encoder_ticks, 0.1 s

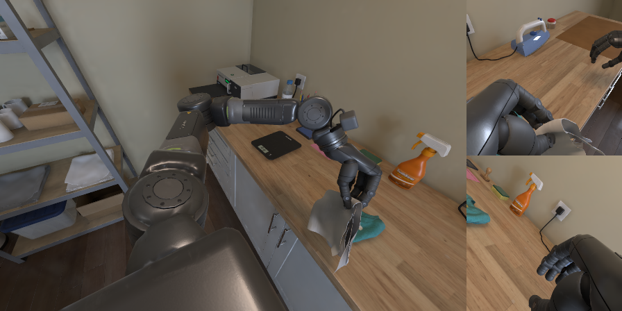R joints 54 76 -71 142 19 -46 64, 391 -186 1063, 38 17 -91, 82 38 42, 28, tips 15 25 124, 21 68 125, 4 68 125, -13 69 122, -28 71 109. L joints 77 67 -68 120 109 -56 27, 365 135 1153, -34 -47 -81, -83 55 3, 0, tips 13 -36 124, 23 -51 125, 4 -51 126, -12 -47 122, -28 -49 109. Torso joints 390. Base. Head 62 42. Camera 30 72 1489, 35 66 -67, 88 -47 0
2668,2914,1236,3667,2267,1523,2782,28,15,25,124,21,68,125,4,68,125,-13,69,122,-28,71,109,2924,2812,1276,3412,3287,1408,2355,0,13,-36,124,23,-51,125,4,-51,126,-12,-47,122,-28,-49,109,390,0,0,2048,2753,2525

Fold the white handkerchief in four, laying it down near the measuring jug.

2668,2914,1236,3667,2267,1523,2781,28,15,25,124,21,68,125,4,68,126,-13,69,122,-28,71,109,2924,2812,1276,3412,3288,1408,2354,0,17,-57,116,20,-40,120,5,-43,122,-12,-45,120,-27,-50,109,390,-9,50,2054,2751,2525
